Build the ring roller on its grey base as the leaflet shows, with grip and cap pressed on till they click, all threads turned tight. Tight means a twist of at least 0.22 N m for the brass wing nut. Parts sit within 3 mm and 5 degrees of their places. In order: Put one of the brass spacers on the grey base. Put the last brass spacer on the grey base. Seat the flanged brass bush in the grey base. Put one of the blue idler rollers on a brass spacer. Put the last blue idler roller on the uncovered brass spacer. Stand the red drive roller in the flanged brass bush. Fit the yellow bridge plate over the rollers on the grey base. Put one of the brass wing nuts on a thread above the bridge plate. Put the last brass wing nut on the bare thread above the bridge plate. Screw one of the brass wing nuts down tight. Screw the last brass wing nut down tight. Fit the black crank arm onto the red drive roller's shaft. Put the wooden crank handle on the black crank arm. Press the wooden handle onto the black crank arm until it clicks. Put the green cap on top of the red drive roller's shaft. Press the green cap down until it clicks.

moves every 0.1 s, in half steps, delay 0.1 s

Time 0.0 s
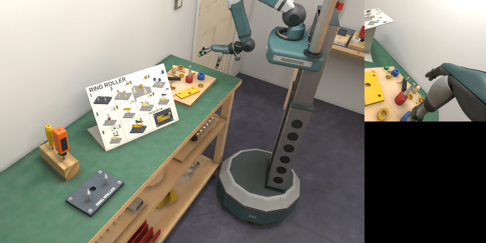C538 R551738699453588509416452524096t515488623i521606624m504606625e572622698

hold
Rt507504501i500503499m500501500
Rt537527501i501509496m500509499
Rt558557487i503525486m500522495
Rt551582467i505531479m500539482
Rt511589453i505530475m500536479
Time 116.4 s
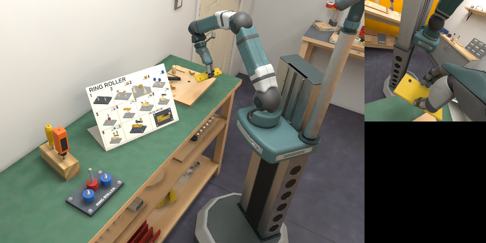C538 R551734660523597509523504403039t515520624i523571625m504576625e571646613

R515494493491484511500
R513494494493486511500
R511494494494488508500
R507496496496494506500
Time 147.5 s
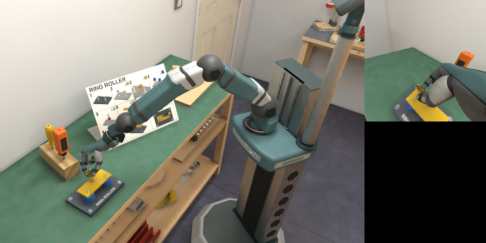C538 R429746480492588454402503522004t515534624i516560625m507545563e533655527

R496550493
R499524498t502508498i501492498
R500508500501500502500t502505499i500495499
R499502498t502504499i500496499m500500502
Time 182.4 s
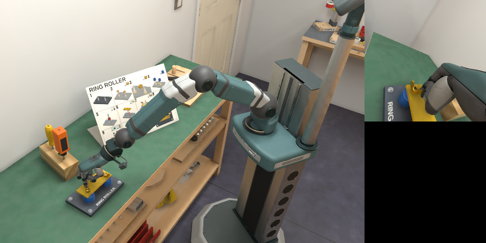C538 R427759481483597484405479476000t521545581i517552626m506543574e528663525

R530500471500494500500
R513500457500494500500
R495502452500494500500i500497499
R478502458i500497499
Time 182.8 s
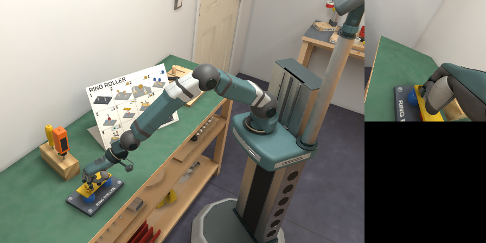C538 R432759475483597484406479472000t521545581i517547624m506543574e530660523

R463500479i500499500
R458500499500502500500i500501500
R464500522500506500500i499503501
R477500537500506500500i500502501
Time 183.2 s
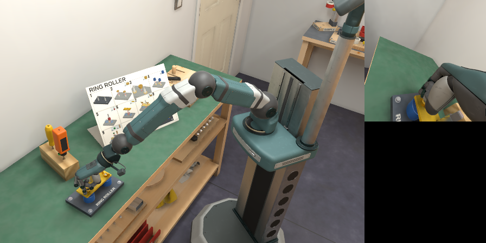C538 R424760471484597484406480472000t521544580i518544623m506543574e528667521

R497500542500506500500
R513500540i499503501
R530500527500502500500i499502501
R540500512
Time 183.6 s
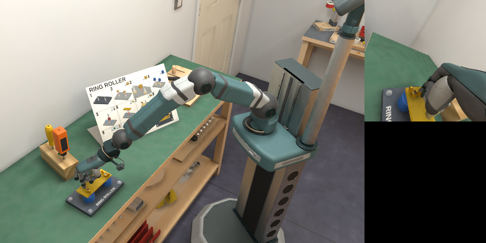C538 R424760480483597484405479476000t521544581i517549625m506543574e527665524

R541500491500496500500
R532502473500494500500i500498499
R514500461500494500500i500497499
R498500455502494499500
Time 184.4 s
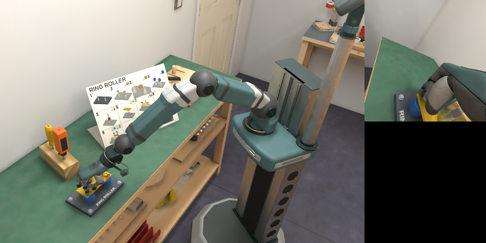C538 R427760471484597484406480471000t521544580i518545624m506543574e529665521

R476500535498506501500
R491500544500506500500i499503501
R511500541500504500500i499504501
R529500530
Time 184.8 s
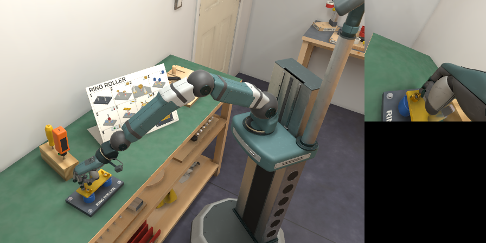C538 R423760478483597484405480475000t521544581i517548625m506543574e526667523

R540500512
R542500495500498500500i499501500
R533502475500494500500
R519500462500494500500i499500500
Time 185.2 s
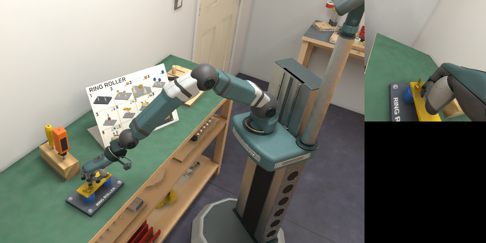C538 R430760479483597484405479475000t521544581i517549625m506543574e529661524

R499500457500494500500i499502500
R480500458i499502501
R466500472500498500500
R459502494500502500500
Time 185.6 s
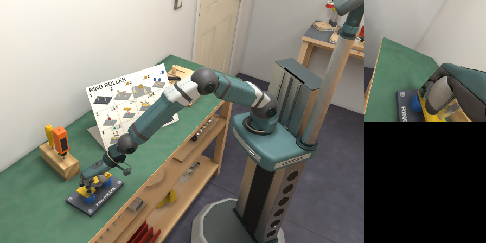C538 R429760471484597483406479471000t521544580i517547624m506543574e529663521

R463500516500504500500
R471500532500506500500i499502501
R490500542500506500500
R509500541500506500500i499502501
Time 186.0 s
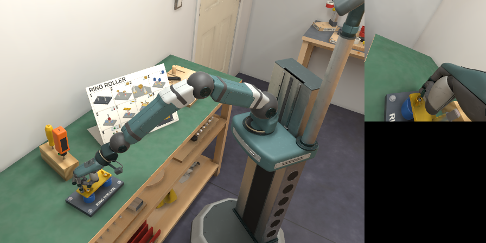C538 R422760475484597484406480474000t521545581i517548625m506543574e526668522

R527500532
R540500516500500500500
R540500495500496500500i500499500
R536500478500494500500i500496499
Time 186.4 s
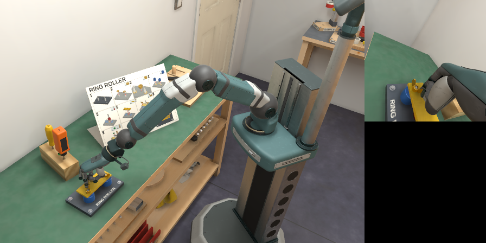C538 R428760480483597484405479476000t521545581i516554626m506543574e528662524

R519500464500494500500i501494498
R504500447500492500500i501492498
R486502450
R472500466i500498499
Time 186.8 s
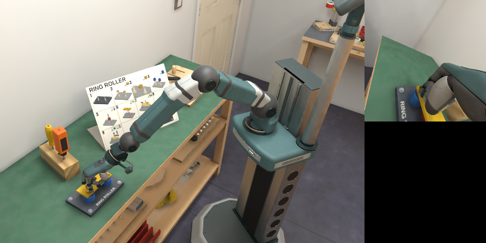C538 R431760473483597484406479472000t521545581i517546624m506543574e530662522

R478500487
R489500499i499503501
Ri499505502
Ri499505502
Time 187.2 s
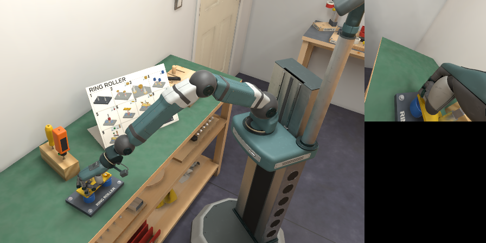C538 R428760470484597483407479471000t521545581i518544623m506543574e528665520

Ri499504502
hold
Ri499503501
Ri499503501
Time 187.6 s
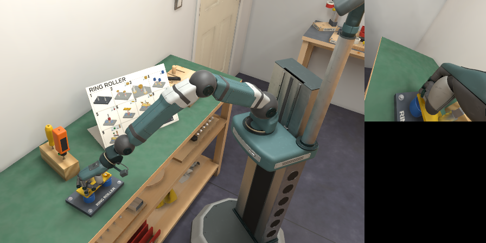C538 R428760471484597483407479471000t521544580i517547624m506543574e528666520

R496498501
R492498502502500499500
R489500505i499503501
R489500505
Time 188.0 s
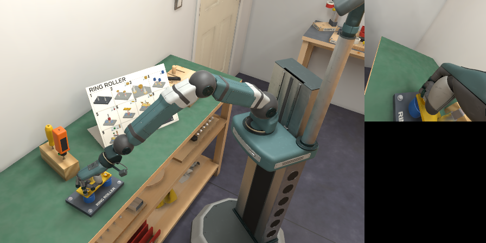C538 R427760471484597484406480471000t521544581i517548624m506543574e528666521

R491500505
R491500506500502500500
R492500508
R492500508
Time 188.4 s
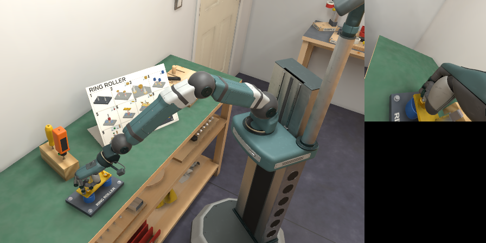C538 R425760472484597484406480472000t521545581i517548624m506543574e527667521

R494500510500502500500
R494500510
R494500510
R495500512500502500500i499504501
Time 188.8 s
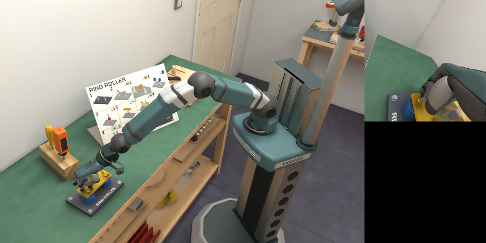C538 R424760473484597484406480473000t521545581i517547624m506543574e527667522

R495500514
R497500513
R501500502
R498500501i499505502
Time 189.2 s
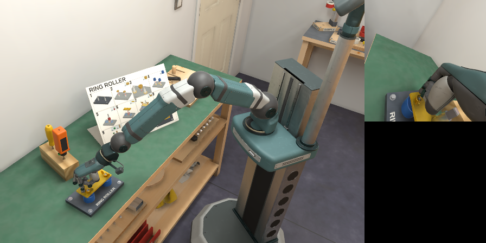C538 R423760474483597485406480473000t521544580i517547624m506543574e527667522

hold
hold
Ri499504501
hold
R499500502
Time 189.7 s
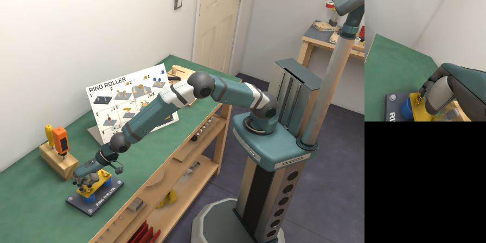C538 R423760474483597484406480473000t521545581i517548624m506543574e526668522

R499500504i499502501
R500500508
R499500511i500501501
R499500513500502500500i500503501
R500500515
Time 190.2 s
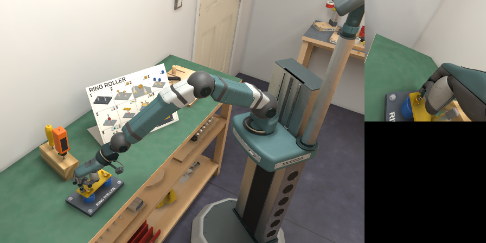C538 R423760474483597485406480473000t521545581i517549625m506543574e526667522

Ri499502500
hold
Ri499501500
Ri499500500
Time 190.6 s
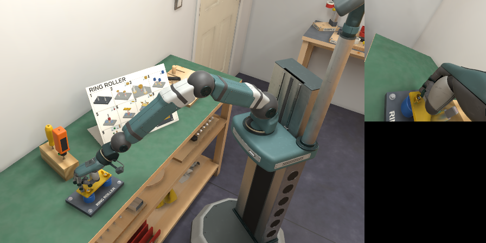C538 R423760475483597484406480474000t521545581i517550625m506543574e527667522

hold
hold
R500500515i500499500
R502500516500502500500
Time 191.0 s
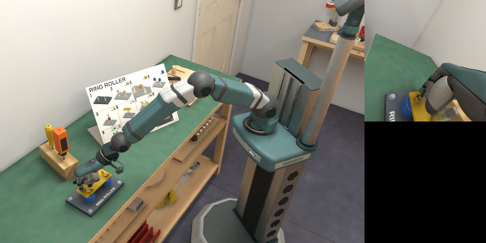C538 R423760475483597484406479474000t521545581i517550625m506543574e527667522

R502500516
Ri500497498
Ri500496498
hold
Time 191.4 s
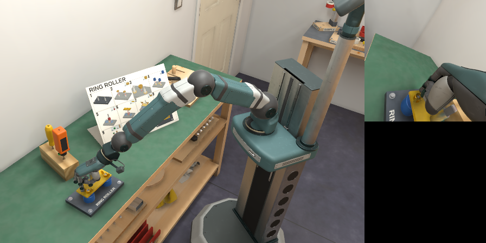C538 R424760475483597484406479474000t521545581i517551625m506543574e527666523

Ri500494498
Ri500492497
R499500511i501491497
R494500502500500500500i501490496
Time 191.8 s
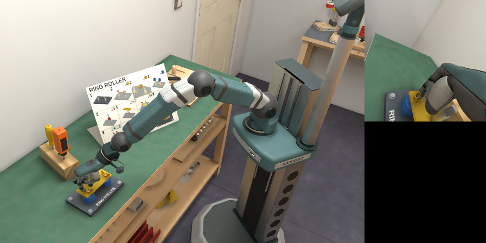C538 R424760475483597484406479474000t521545581i517550625m506543574e527666523

R493498489500498500500i501490496
R496492486i501494497
R503484487i501495498
R498478494499502496500i500501501
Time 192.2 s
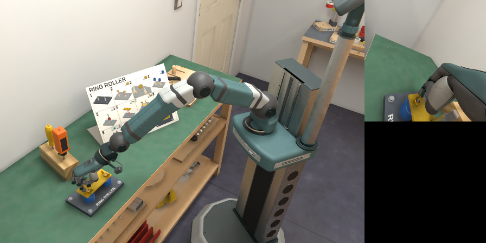C538 R422759474483597484406479473000t521545581i518541621m506543574e526668522

R488478503495508491500i499505503
R473480516492516486500i499506503
R464486526488524480500i499504502
R464490537483532476500
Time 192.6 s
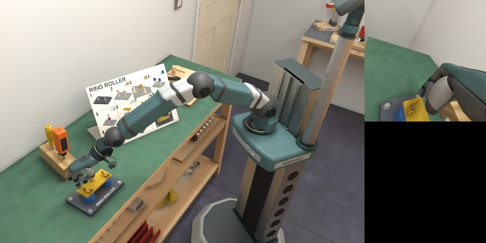C538 R419755475490598481403486482000t521545581i518547624m506543574e526668522

R470494543481536476500
R484498550480538479500
R502506553478540481500
R518510559479540483500
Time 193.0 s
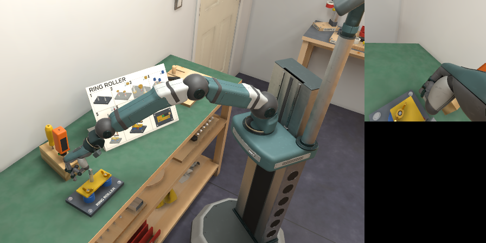C538 R415754484500595468401503510000t521545581i517547624m506543574e522673526

R529514561479540483500
R531518556480538487500
R531524548483532490500
R523530531488522493500
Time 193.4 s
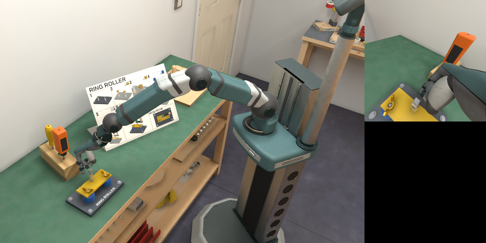C538 R421757495498588453409517537000t521545581i517547624m506543574e524666531

R511532518493512496500
R504522507
R501508504500500500500
hold
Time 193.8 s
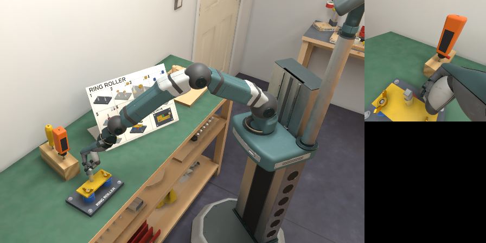C538 R423762498496586450413521544000t521545581i517547624m506543574e524665533

hold
R501510498
R503520495
R501524496
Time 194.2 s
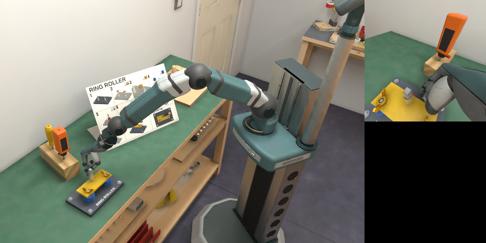C538 R423764498496586450413521543000t521545581i517547624m506543574e524665533

R501524496
R503518495
R504510493500498500500
R504504493
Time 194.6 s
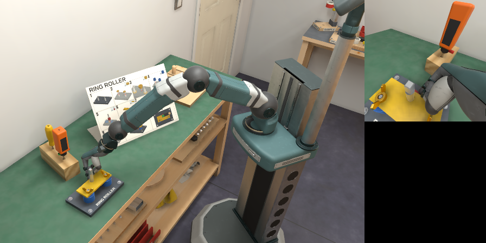C538 R424768497496586450412521543000t521545581i517547624m506543574e523668532

R502502493
R498500494
R496500493500498500500
R495500491i500498499
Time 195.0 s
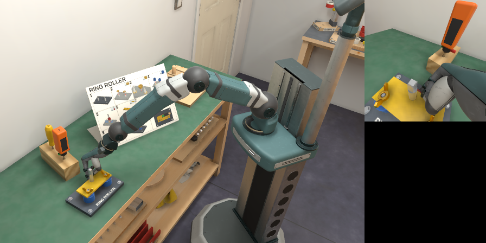C538 R424769496497586450412521542000t521545581i517549625m506543574e523668531

R495500491
R495500491
R496500493i501496499
hold
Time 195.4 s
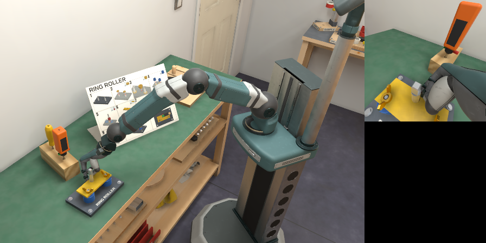C538 R423769494497586450412521542000t521545581i517550625m506543574e522670531

Ri501494498
R499500498i500496499
hold
hold
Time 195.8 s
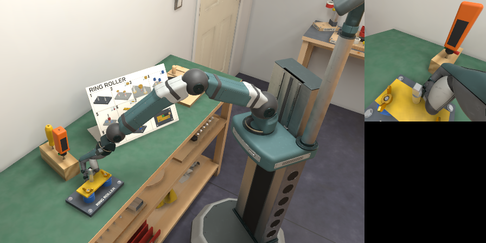C538 R422769494497586450412521542000t521545581i517549625m506543574e522670530

R497500503
R494500508
R504500515500502500500
R514500521
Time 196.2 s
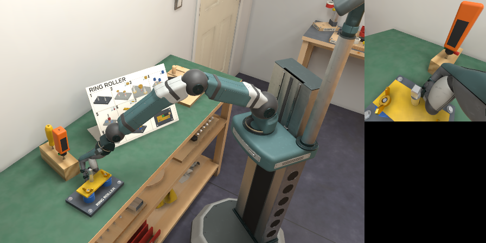C538 R421769495497586450412521542000t521544580i518546624m506543574e522671531

R516498514i500501500
R513500501
R509500494
R508500492500498500500i500502501
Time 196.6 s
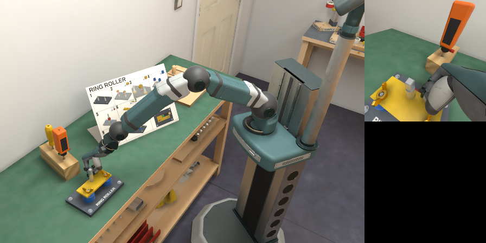C538 R424769497496586450412521543000t521544580i518546624m506543574e523668532

R508500490i500501500
R508502490i500502501
R503504489i500499500
R499504488500498500500i500499500
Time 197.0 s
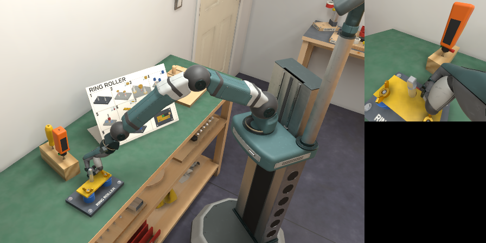C538 R425768496496586450412521542000t521544581i517551625m506543574e524667531

R496504486i500496499
R495502489
R495502489
R497502488
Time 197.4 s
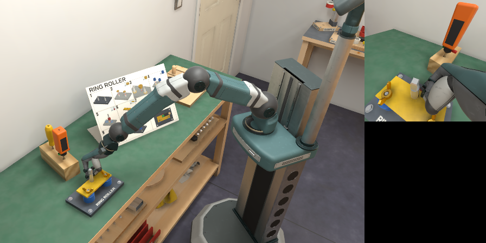C538 R424768495497586450412521542000t521545581i516553626m506543574e523668531

Ri501494498
Ri501493498
hold
hold
R500502494496504501500i501491497
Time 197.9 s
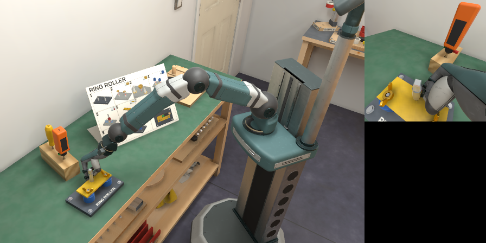C538 R424768494497586449411521541000t521545581i516553626m506543574e523669530

R500502492493508504500i502490497
R502502491491510505500i502489496
R502502491491510505500
R502500491i502488496
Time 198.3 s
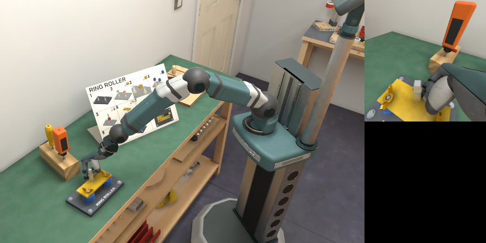C538 R423769493492584446413521545000t521545581i517552626m506543574e523669530

Ri502489496
R505500495500500500500t500499500
R504500493i502487495
Ri501488496
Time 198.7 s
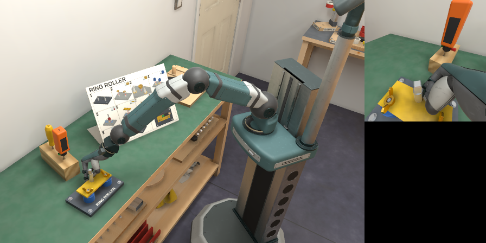C538 R423769493490582444414521547000t521545580i517551625m506543574e523669530

hold
R505500495502498499500i502488495
R502500499504496499500i503486494
R498498507505494497500
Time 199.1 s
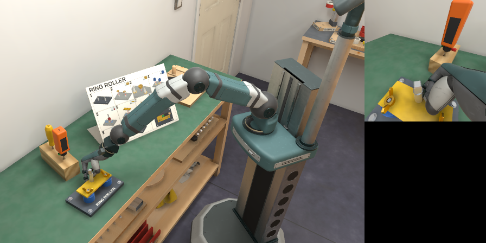C538 R423769493490583444414521546000t521544580i517551625m506543574e523669530

R492496515507496496500
R493488519i498488495
R495478520502502499500i498489495
R502470516
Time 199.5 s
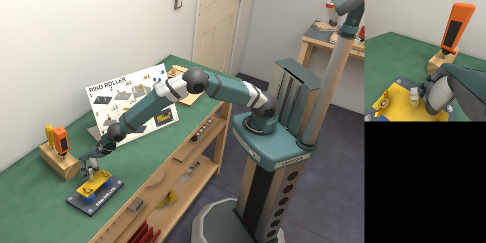C538 R421767496493585447413521545000t521544580i521540622m506543574e522669531

R506464509t500501500i498499499
R520456507i499507503
R539450513i498509503
R543454513i499506503
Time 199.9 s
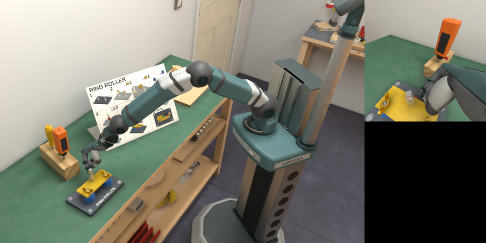C538 R424759498493585447414521546000t521544580i518543623m506543574e526663533

R536468509i500502501
R520486505
R506496500
hold
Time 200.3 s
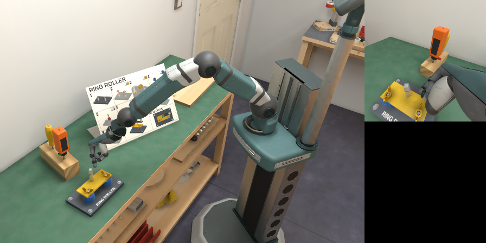C538 R431753500492585447414521546000t521544580i518547624m506543574e531654535

hold
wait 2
Rt500500501i499503501
Rt500500511i498514504
Rt497487534i497534505
